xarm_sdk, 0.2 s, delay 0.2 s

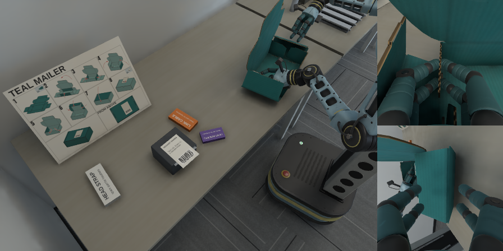R 403 -222 846, 13 85 -50, 1 -51 -86, 58, tips 18 -37 131, 19 37 131, -19 37 131, -19 -37 131. L 431 104 805, 85 1 -53, 1 -100 0, 0, tips 19 6 130, 19 -6 130, -19 -7 130, -19 6 129. Base. Camera 221 946 1619, 33 -48 -81, -83 -56 -1
right.set_servo_cartesian([403.0, -222.0, 845.9, -120.4, -4.2, -6.1])
right.set_gripper_position(440)
right.move_thumb(18.3, -37.2, 131.3)
right.move_index(18.6, 36.8, 130.9)
right.move_middle(-18.6, 36.8, 130.9)
right.move_ring(-18.6, -36.8, 131.0)
left.set_servo_cartesian([430.9, 103.9, 805.5, 180.0, -58.1, 0.5])
left.set_gripper_position(0)
left.move_thumb(18.8, 6.2, 130.1)
left.move_index(18.6, -6.2, 130.0)
left.move_middle(-18.6, -6.9, 129.8)
left.move_ring(-18.6, 5.6, 129.2)
base.move(0.0, 0.0, 0.0)

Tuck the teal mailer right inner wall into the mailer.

right.set_servo_cartesian([413.7, -180.7, 832.1, -125.9, -5.9, -6.5])
right.set_gripper_position(412)
right.move_thumb(18.3, -34.8, 131.3)
right.move_index(18.6, 32.9, 130.9)
right.move_middle(-18.6, 32.8, 130.9)
right.move_ring(-18.6, -32.8, 131.0)
left.set_servo_cartesian([430.7, 104.9, 802.0, 180.3, -57.9, 0.3])
left.move_thumb(18.8, -15.8, 117.1)
left.move_index(18.6, 25.3, 106.5)
left.move_middle(-18.6, 24.2, 108.2)
left.move_ring(-18.6, -22.7, 109.7)
